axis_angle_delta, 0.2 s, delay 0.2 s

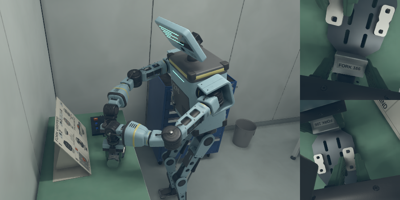R 570 110 51, 12 37 -92, 94 -34 -1, 21. L 564 208 30, -1 -1 -100, -94 33 1, 60. Camera 734 1199 1008, -30 -81 -51, -95 31 6

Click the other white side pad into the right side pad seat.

right position: 0.1 0.1 -1.7; rotation: -0.38 -0.60 0.71 0.7; gripper: 0.0
left position: 0.0 0.0 0.1; rotation: 0.87 0.46 0.18 0.2; gripper: 5.0
